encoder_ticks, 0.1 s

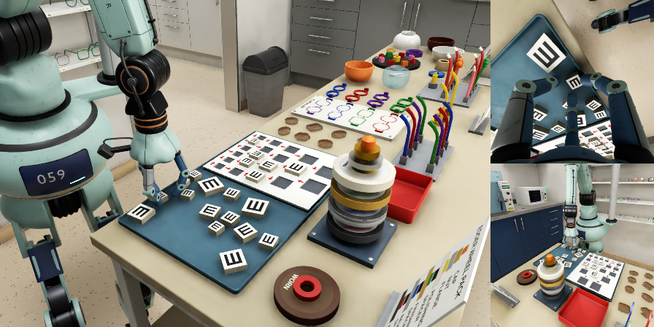R joints -27 27 134 -18 13 -90, 283 156 27, 0 -1 -100, -69 72 0, 31, tips 0 -24 147, 20 12 146, -20 12 147. Torso joints 275. Base. Camera 905 -59 485, -70 48 -52, 57 82 -2
1744,2354,3578,1842,2190,1028,31,0,-24,147,20,12,146,-20,12,147,275,0,0,2048

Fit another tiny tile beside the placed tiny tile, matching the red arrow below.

1746,2358,3565,1854,2198,1014,31,0,-24,147,20,12,146,-21,12,147,275,0,0,2048
